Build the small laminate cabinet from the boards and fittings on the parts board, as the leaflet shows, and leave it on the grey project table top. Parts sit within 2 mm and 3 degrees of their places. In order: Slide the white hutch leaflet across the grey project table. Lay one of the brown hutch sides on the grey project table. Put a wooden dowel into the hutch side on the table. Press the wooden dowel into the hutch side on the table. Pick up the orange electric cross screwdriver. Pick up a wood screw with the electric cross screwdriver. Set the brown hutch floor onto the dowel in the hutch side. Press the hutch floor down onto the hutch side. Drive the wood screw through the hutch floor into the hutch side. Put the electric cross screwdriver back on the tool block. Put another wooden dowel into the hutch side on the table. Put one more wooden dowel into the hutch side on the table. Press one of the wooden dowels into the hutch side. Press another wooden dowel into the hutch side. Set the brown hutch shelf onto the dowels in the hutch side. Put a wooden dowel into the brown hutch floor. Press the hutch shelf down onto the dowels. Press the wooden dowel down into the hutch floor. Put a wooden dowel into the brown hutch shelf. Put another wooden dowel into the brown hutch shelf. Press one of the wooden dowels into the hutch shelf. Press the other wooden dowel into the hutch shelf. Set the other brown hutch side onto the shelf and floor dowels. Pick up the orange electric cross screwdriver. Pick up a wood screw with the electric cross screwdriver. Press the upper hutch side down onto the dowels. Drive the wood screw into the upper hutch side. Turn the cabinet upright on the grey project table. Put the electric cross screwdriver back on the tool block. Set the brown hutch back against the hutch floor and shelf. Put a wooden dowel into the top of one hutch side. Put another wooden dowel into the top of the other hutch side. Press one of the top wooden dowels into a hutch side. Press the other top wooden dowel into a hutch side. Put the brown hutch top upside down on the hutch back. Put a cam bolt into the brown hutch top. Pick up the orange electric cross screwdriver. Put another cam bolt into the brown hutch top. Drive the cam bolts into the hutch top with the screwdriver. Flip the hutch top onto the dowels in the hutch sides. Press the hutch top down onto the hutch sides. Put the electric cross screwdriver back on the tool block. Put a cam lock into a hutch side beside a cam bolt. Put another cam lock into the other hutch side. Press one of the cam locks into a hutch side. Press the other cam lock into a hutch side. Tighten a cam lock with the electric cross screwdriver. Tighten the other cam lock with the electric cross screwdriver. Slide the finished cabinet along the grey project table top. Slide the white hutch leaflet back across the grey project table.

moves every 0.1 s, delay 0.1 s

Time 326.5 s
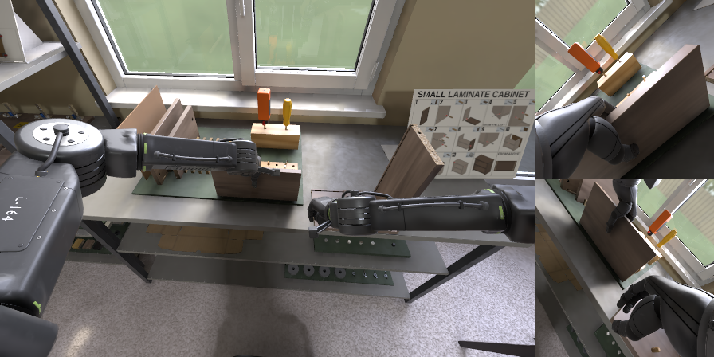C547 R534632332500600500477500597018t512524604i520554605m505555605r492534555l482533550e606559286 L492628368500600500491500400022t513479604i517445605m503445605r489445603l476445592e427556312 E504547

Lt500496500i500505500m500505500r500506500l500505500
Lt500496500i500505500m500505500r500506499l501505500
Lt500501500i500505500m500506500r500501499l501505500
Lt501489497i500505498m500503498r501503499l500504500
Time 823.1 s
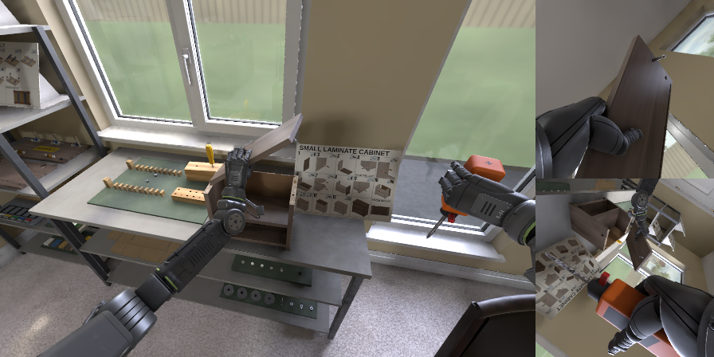C539 R593568332544519588410504544038t505502606i517561609m503545601r490545598l473563593e630556218 L488591393519500598502600499001t528467602i517449607m503459602r489448603l477447592e434615289 E512538

L499508498498500488500
L499505498499500491500
L499502498
L499500498500500497500
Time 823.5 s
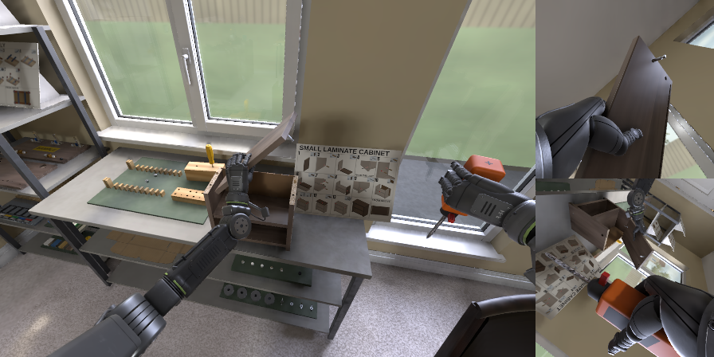C539 R593568332544519588410504544038t505502606i517561609m503545601r490545598l473563593e630556218 L488594393519500598515599497001t528467602i517449607m503459602r489448603l477447592e438617288 E512538

hold
hold
hold
hold
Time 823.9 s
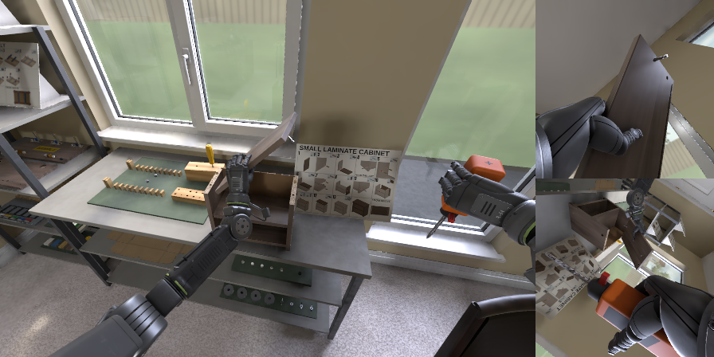C538 R593568332544519588410504544038t505502606i517561609m503545601r490545598l473563593e630556218 L488594393519500598516599497001t528467602i517449607m503458603r489448603l477447592e439617288 E512538

L498496499501499503500e496496503
L498493499502499507500
L497491499502498510500
L497491499502498511500
L497493498503498512500
